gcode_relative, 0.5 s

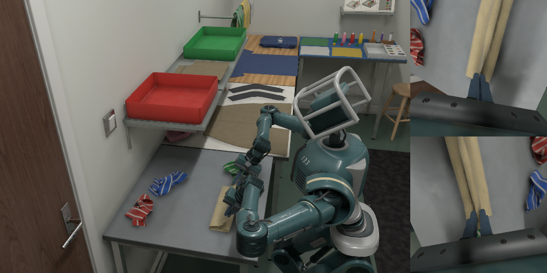R 392 -80 74, 45 19 -87, 89 1 46, 8. L 390 126 75, 46 -17 -87, -89 -1 -47, 2. Base. Camera 179 1236 1095, 22 -83 -51, -97 -24 -3

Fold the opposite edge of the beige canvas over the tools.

T1 G91 G1 X-17.5 Y0.2 Z-24.4 A0.0 B0.0 C0.0 S7.2
T2 G91 G1 X-18.0 Y-0.4 Z-25.9 A0.0 B0.0 C0.0 S3.4
